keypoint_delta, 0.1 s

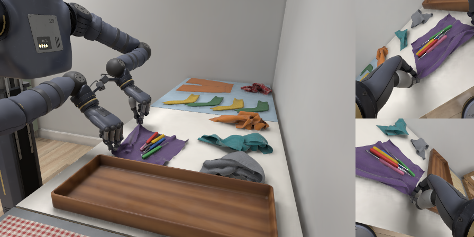R -189 368 734, 4 100 -1, 94 -4 -34, 0, tips 16 40 123, 17 54 124, 7 45 63, -10 43 56, -22 42 51. L -134 360 953, 4 100 -1, -93 4 37, 0, tips 15 -40 126, 16 -52 126, 6 -45 63, -10 -43 56, -22 -42 51. Base. Camera 401, 1 34 94, 100 -4 0

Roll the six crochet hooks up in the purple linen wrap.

R497506502499500499499500499t501513495i502488495m500500500r500500500l500500500 L497512502499500499499500499t502479492i504521492m500500500r500500500l501500500 B500500500
